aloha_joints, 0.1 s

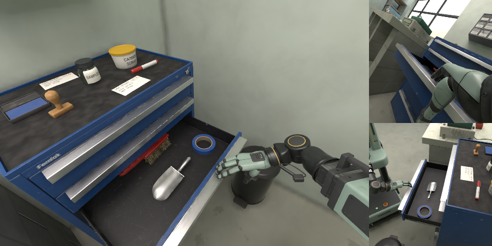R joints -4 75 9 9 68 -76 -100, 455 220 701, 4 47 -88, 8 88 47, 96, tips 15 -12 123, 21 106 124, 4 106 125, -13 107 122. Torso joints 426. Camera 155 404 1268, 74 -6 -67, -13 -99 -6
[-0.063, 1.309, 0.009, 0.009, 1.182, -1.330, -1.751, 1.00, 0.015, -0.012, 0.123, 0.021, 0.106, 0.124, 0.004, 0.106, 0.125, -0.013, 0.107, 0.122, 0.426]

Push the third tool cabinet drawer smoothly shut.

[-0.066, 1.267, 0.013, 0.013, 1.191, -1.312, -1.790, 1.00, 0.015, -0.012, 0.123, 0.021, 0.106, 0.124, 0.004, 0.106, 0.125, -0.013, 0.107, 0.122, 0.426]
